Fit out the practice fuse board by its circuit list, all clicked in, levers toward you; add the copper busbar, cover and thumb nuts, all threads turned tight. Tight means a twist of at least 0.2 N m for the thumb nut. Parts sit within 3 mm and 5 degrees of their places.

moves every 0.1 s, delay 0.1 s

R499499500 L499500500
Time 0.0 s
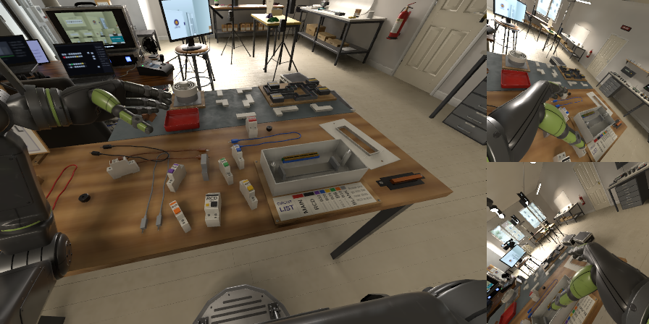C547 R606536293435526572574498567096t515488623i521606624m504606625r487607622l472604602e615599223 L457543326592540500500501400096t515512623i521394624m504394625r487393622l472396602e399594270

R499497500 L499497500
R499490500e500491500 L499491500e500491500
R499482500e499483500 L499483500e500483499
R499476500e500477500 L499476500e500477500
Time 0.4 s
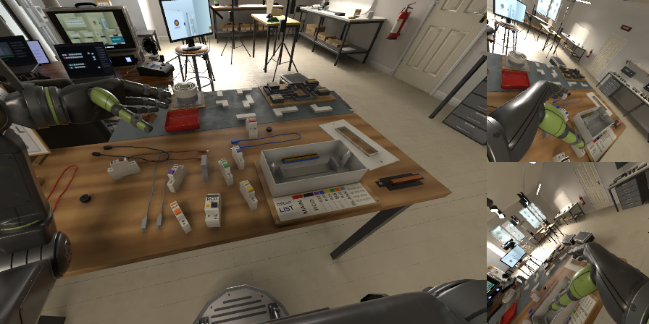C547 R606536293435526572574498567096t515488623i521606624m504606625r487607622l472604602e615598224 L457543326592540500500501400096t515512623i521394624m504394625r487393622l472396602e399593271

R499473500e504474501 L499473500e499474503
R499474500e503475501 L499475500e499476502
R499477500e500478500 L499478500e500479500
R499477500e499479500 L499478500e500479500
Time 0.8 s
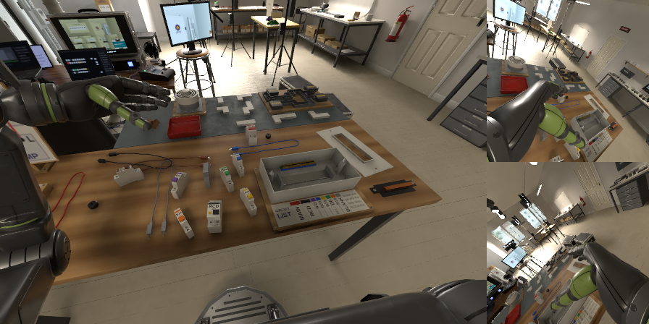C547 R606534293435526572574498567096t515488623i521606624m504606625r487607622l472604602e616597224 L458542326592540500500501400096t515512623i521394624m504394625r487393622l472396602e399592271

R499479500e499480500 L499479500e500479500
R499480500e499481500 L499480500e500481499
R499484500e496484499 L499484500e501484497
R499491500e495491498 L499491500e501491496
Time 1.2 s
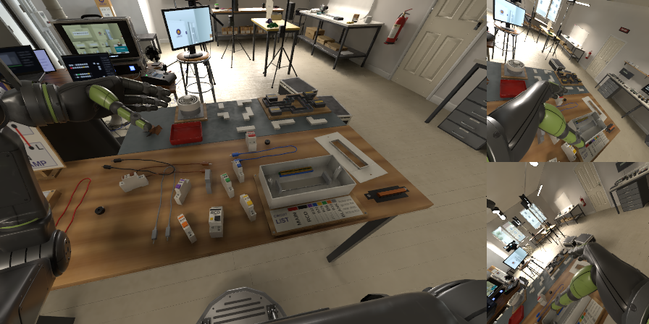C547 R606535293435526572574498567096t515488623i521606624m504606625r487607622l472604602e616599224 L457542326592540500500501400096t515512623i521394624m504394625r487393622l472396602e399593271

R499497499
L499500499
hold
hold
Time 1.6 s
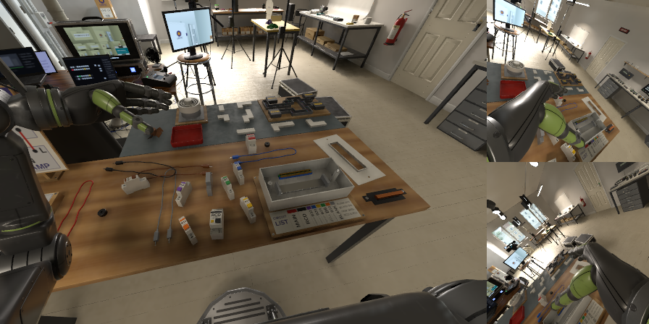C547 R606537293435526572574498567096t515488623i521606624m504606625r487607622l472604602e614599223 L457544326592540500500501400096t515512623i521394624m504394625r487393622l472396602e399594270

hold
Li499500500m500504500
Li498500500m500524497r500516501l500505502
Li496500500m501550480r500543492l502529507
Li495500500m502555456r502562465l506558491
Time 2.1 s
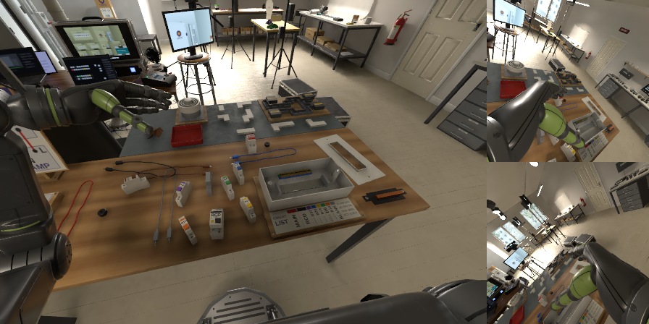C547 R606536293435526572574498567096t515488623i521606624m504606625r487607622l472604602e615599223 L457544326592540500500501400096t515512623i520394624m504402625r487397622l472397603e399594270

Lm502534457r503548448l507558463
Lm501512474l505532455
Lm501503492l501507470
Lm500501495r500500495l500500490
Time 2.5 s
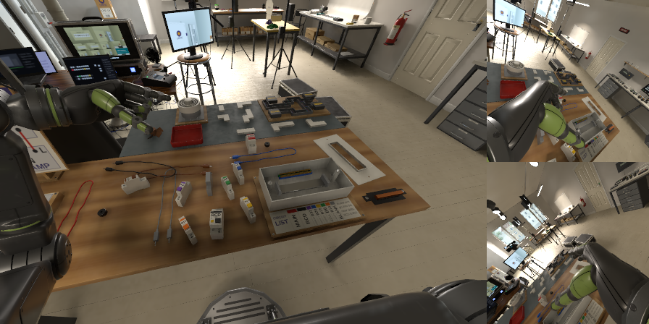C547 R606536293435526572574498567096t515488623i521606624m504606625r487607622l472604602e615599223 L457543326592540500500501400071t515512623i515396624m506455580r490460574l479462573e399594270

Lr500499495l500500495
Ri499500500m500496500 Lr500499496l500500496
Ri497500500m500476497r500484501l500495502 Lr500500498l501500498
Ri496500500m501449480r500456492l502471507 Ll500500499
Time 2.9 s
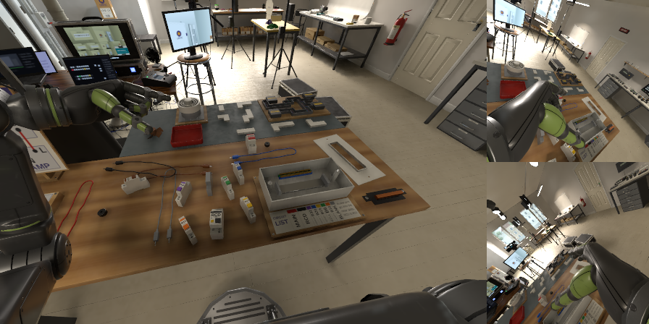C547 R606536293435526572574498567096t515488623i521606624m504606625r487607622l472604602e615599223 L457543326592540500500501400071t515512623i515396624m506456575r490460567l479461562e399594270

Ri495500500m502445456r502438465l506442491
Rm502466457r503453448l507442463
Rm501488474r502479458l505468455 Lr500499500
Rm501497492l501493470
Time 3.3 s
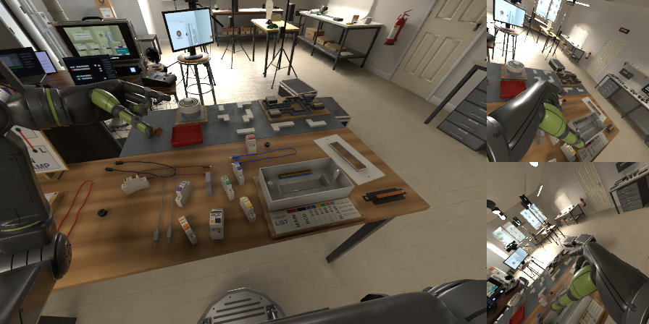C547 R606536293435526572574498567072t515488623i516605624m506546586r489543589l478546594e615599223 L457543326592540500500501400071t515512623i515396624m506456575r490460567l478461560e399594270

Rm500499495l500500490
Rr500500498l501500498
Rr500500498l501500498
Rm500500499r500500498
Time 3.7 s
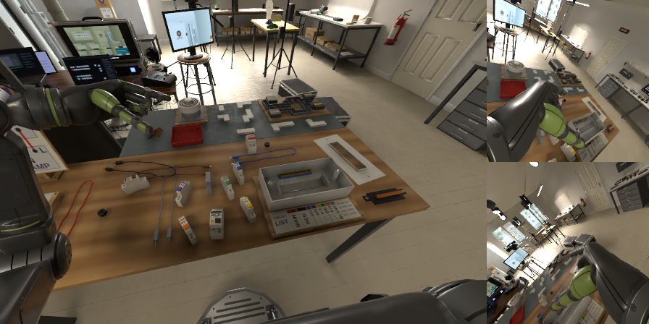C547 R606536293435526572574498567072t515488623i515605624m506543575r490540569l479538564e615599223 L457543326592540500500501400071t515512623i515396624m506456575r490460566l478461560e399594270

Rr500500498l500500498
Rl500500498
R500499500
R502499502501500500500r500501499
R504498504502500500500l500500499e499503506
R506498506503500500500e499504510
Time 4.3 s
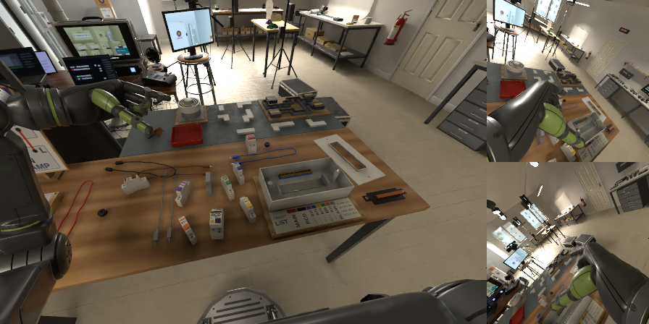C547 R607536293435526572574498567072t515488623i515605624m506543575r490540567l479539560e615599223 L457543326592540500500501400071t515512623i515396624m506456575r490460566l478461560e399594270

R508497508504499499500e499505512
R510498510505499499500e498506513
R512498512505500499500e498506516
R513498515505500499500e498506519
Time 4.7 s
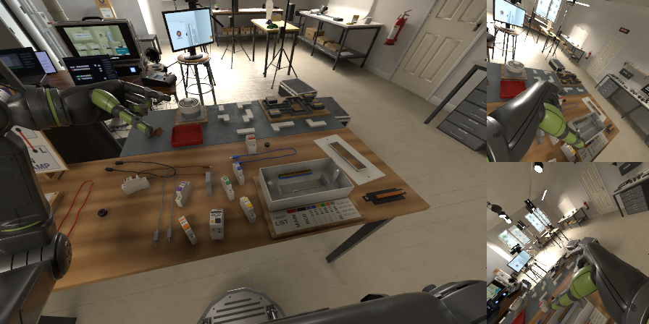C547 R610536296435523572573494568072t515488623i515605624m506543575r490540566l479539560e614601228 L457544326592540500500501400071t515512623i515396624m506456575r490460566l478461560e399594270

R514497518506500499500e498506522
R515498522507500498500e497507524
R516499525507501498500e496506527
R515499529506501497500e495504529
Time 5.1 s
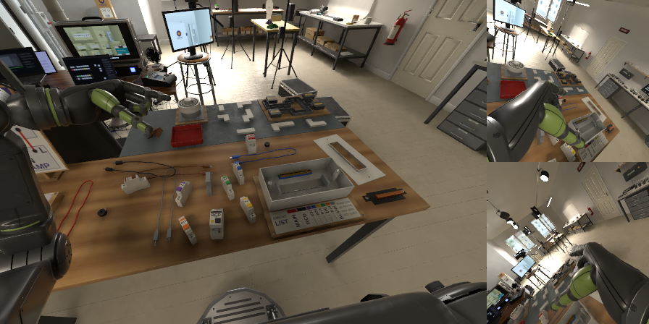C547 R617535305435517574573486567072t515488623i515605624m506543575r490540566l479539560e613604237 L457543326592540500500501400071t515512623i515396624m506456575r490460566l478461560e399593270

R514499533506501496500e495503532
R512501537505500496500e494502534
R509503542504500496500e493501535
R504505548502499495500e491499536
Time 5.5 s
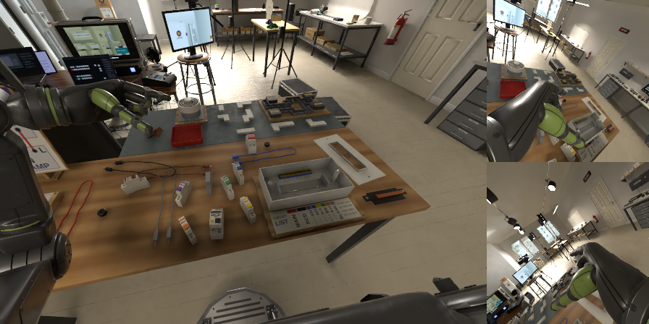C547 R623535319436514575572477566072t515488623i515605624m506543575r490540566l479539560e611605251 L457543326592540500500501400071t515512623i515396624m506456575r490460566l478461560e399593270

R498510554500498496500e489498537
R489516557498496498500e486498535
R478522559495493499500e484499533
R466526562492490499500e482498533
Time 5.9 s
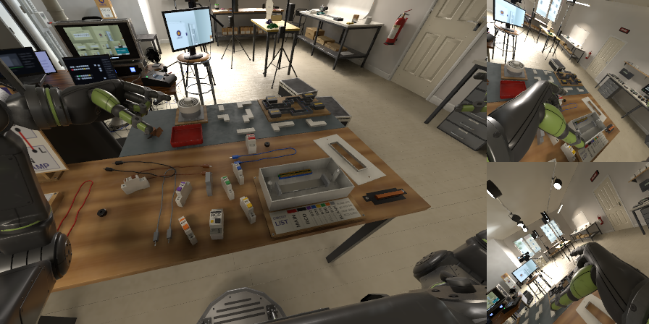C547 R623540342433518572567473569072t515488623i515605624m506543575r490540566l479539560e607604266 L457543326592540500500501400071t515512623i515396624m506456575r490460566l478461560e399593270

R455530561490489500500e481498532
R446533559489487499500e478498531
R436534556489486498500e477496531
R428532551489485496500e476493530
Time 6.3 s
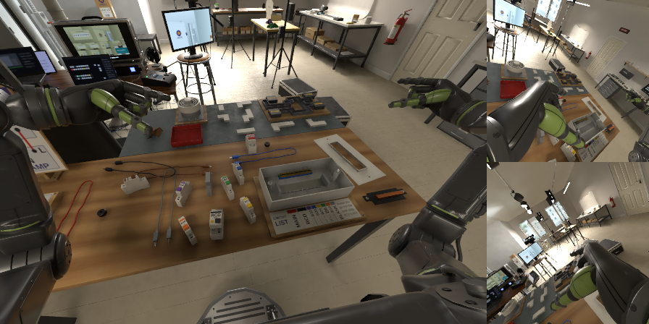C547 R605553368423527557554482582072t515488623i515605624m506543575r490540566l479539560e599603280 L457543326592540500500501400071t515512623i515396624m506456575r490460566l478461560e399593269

R424530545489485494500e476491529
R420528539489485492500
R419526533490485490500
R420524526492486488500
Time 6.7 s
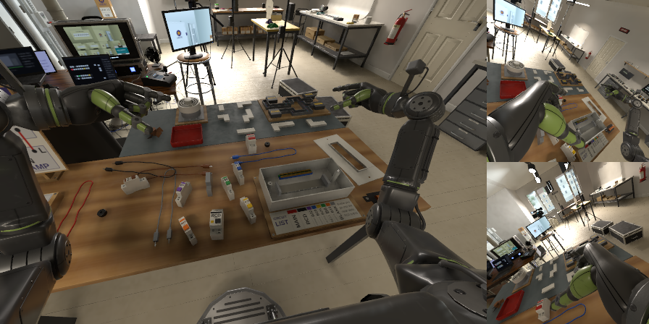C547 R573567387416542533533492594072t515488623i515605624m506543575r490540566l479539560e589599292 L458544326592540500500501400071t515512623i515396624m506456575r490460566l478461560e399594269

R422522520493486486500e476483525
R427521514494487484500e478481523
R433520509495488483500e477480521
R440518506496489482500e477479520
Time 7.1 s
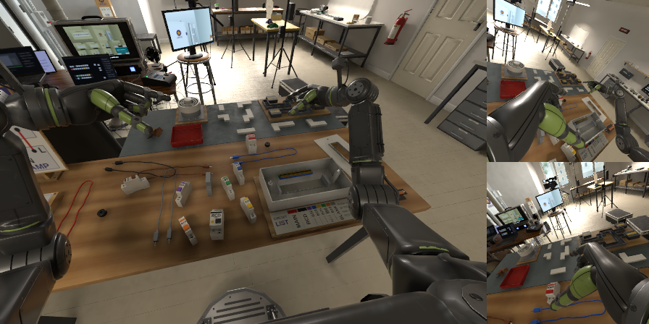C547 R541578396422562510512498599072t515488623i515605624m506543575r490540566l479539560e579592303 L458543326592540500500501400071t515512623i515396624m506456575r490460566l478461560e399593269

R447516504497490481500e478478518
R455515502499491481500e479479515
R463513501500492482500e480479513
R470511501501493481500e481479511
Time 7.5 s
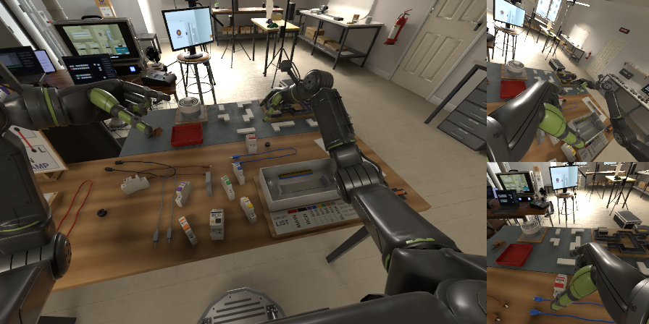C547 R519586398442581497496502600072t515488623i515605624m506543575r490540566l479539560e570582311 L458543326592540500500501400071t515512623i515396624m506456575r490460566l478461560e399593269

R476509501501495482500e481479511
R482507501502496483500e483481509
R488505502503496483500e486481507
R492502502503497485500e486482507
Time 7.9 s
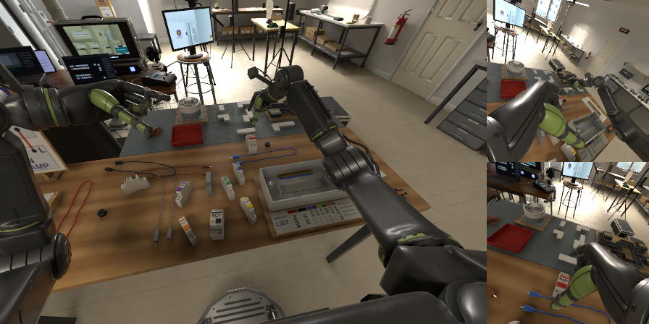C547 R509592399466594494488502599072t515488623i515605624m506543575r490540566l479539560e562574315 L458543326592540500500501400071t515512623i515396624m506456575r490460566l478461560e399593269

R495500503503498486500e487483505
R497500502502498488500e488485504
R499498502502498489500
R501498502503499491500
